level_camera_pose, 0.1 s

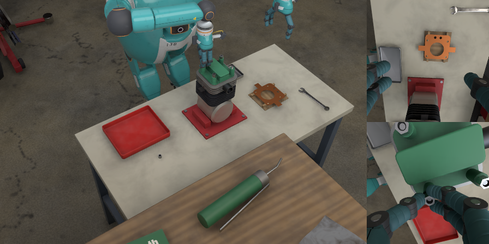R 72 1075 1260, 0 100 0, 30 0 -95, 2, tips 0 -11 146, 12 6 146, -12 9 147. L 381 1036 1419, 0 100 -1, 55 -1 -83, 95, tips 0 56 145, 12 -56 147, -12 -56 147. Base. Camera 1374, 0 75 66, 100 1 0
R518769565500600500530500405002t500500500i500500500m500500500 L595759605500600499555499417095t500500500i500500500m500500500 B500500500

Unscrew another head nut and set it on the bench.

R518769564501600500573500431000t500513494i500493497m500492497 L595759605500600499555500417095t500501500
